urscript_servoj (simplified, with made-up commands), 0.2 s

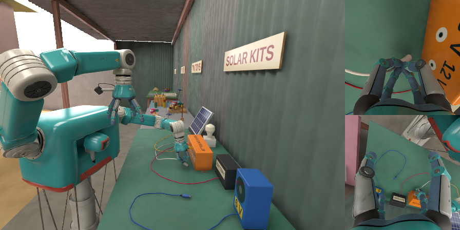R joints 131 49 -81 95 135 -98 -13, 333 -81 381, 0 0 -100, 0 100 0, 126, tips 0 -73 123, 72 0 123, 0 72 123, -72 0 123. L joints 52 56 -45 107 -115 97 118, 482 294 46, 18 7 -98, 39 91 14, 0, tips 0 5 119, 10 0 120, 0 -9 121, -5 0 117. Torso joints 534. Base. Camera 705 -660 545, -29 93 -22, 95 30 2
right: servoj([2.2860, 0.8560, -1.4070, 1.6589, 2.3538, -1.7047, -0.2334])
right: rq_move(0)
right: set_thumb([0.000, -0.073, 0.123])
right: set_index([0.072, 0.000, 0.123])
right: set_middle([0.000, 0.072, 0.123])
right: set_ring([-0.072, 0.000, 0.123])
left: servoj([0.9130, 0.9777, -0.7866, 1.8592, -2.0017, 1.6974, 2.0668])
left: rq_move(254)
left: set_thumb([0.000, 0.005, 0.119])
left: set_index([0.010, 0.000, 0.120])
left: set_middle([0.000, -0.009, 0.121])
left: set_ring([-0.005, 0.000, 0.117])
set_torso([0.534])
set_base([0.000, 0.000, 0.0000])

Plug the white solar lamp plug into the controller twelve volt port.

left: servoj([0.8773, 0.9836, -0.7919, 1.9161, -2.0065, 1.6976, 2.1079])
left: set_thumb([0.000, -0.009, 0.108])
left: set_index([-0.014, 0.000, 0.101])
left: set_middle([0.000, 0.018, 0.099])
left: set_ring([0.014, 0.000, 0.102])
